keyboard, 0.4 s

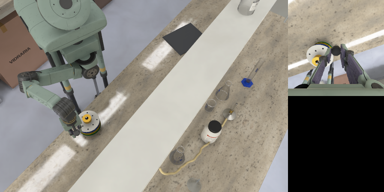R -318 1160 488, -1 100 -1, -86 -1 -51, 26. Base. Camera 2219, 2 86 52, 100 -2 0

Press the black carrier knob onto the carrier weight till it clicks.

> d46 w35 e5 x9
